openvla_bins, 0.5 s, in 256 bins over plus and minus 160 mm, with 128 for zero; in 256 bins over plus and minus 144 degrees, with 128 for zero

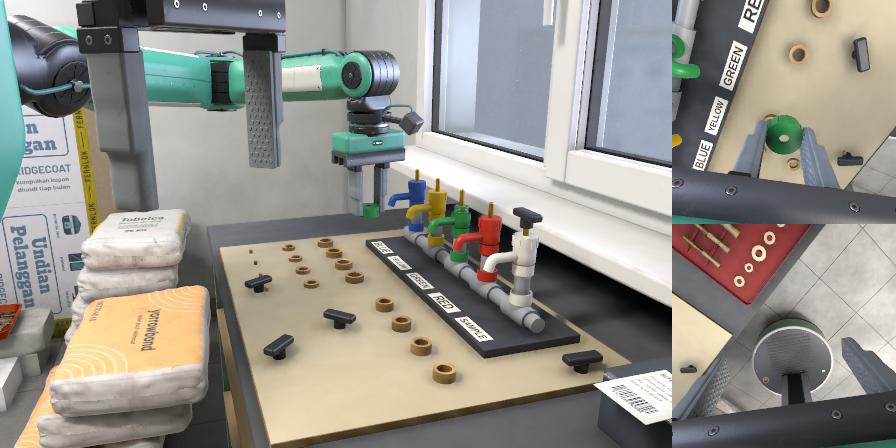R -73 -34 331, 1 96 28, -41 26 -87, 110. L 53 -29 937, 1 96 29, -86 15 -48, 32. Base. Camera 403, -2 -96 -28

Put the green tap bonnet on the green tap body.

128 128 128 128 128 128 255 220 88 139 127 77 113 0 128 128 128
